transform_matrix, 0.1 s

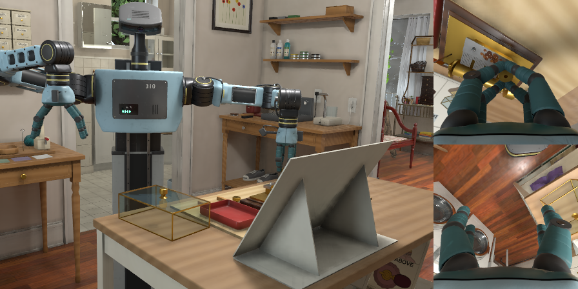R 447 -235 241, 0 0 -100, 7 100 0, 112, tips 19 -66 131, 19 66 131, -19 66 131, -19 -66 131. L 437 449 125, 0 0 -100, -88 48 0, 0, tips 19 4 131, 19 -7 131, -19 -7 131, -19 4 131. Base. Camera 1703 -63 435, -96 21 -18, 21 98 3
right matrix: -0.998 0.069 -0.002 0.447 0.069 0.998 0.000 -0.235 0.002 0.000 -1.000 0.241; gripper: 0.112; thumb: 0.019 -0.066 0.131; index: 0.019 0.066 0.131; middle: -0.019 0.066 0.131; ring: -0.019 -0.066 0.131
left matrix: -0.480 -0.877 0.001 0.437 -0.877 0.480 0.004 0.449 -0.004 0.001 -1.000 0.125; gripper: 0.000; thumb: 0.019 0.004 0.131; index: 0.019 -0.007 0.131; middle: -0.019 -0.007 0.131; ring: -0.019 0.004 0.131
base: 0.000 0.000 0.000

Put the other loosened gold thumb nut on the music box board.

right matrix: -0.998 0.069 -0.002 0.447 0.069 0.998 0.001 -0.235 0.002 0.001 -1.000 0.241
left matrix: -0.575 -0.818 0.000 0.424 -0.818 0.575 0.003 0.431 -0.003 0.002 -1.000 0.118; thumb: 0.019 -0.008 0.124; index: 0.019 0.013 0.120; middle: -0.019 0.011 0.121; ring: -0.019 -0.013 0.121
